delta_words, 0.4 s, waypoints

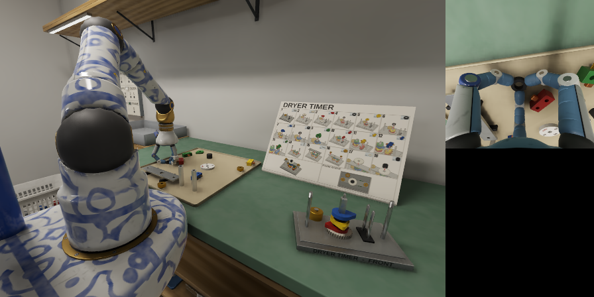R -236 318 836, -1 100 0, 96 1 26, 21, tips 0 -19 131, 16 9 131, -16 9 131. Base. Camera 320, 0 29 96, 100 0 0

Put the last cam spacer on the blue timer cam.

R right 23 up 31 near 23 tipaway 0 close 4t500501500i498499500m502499500 B500500500
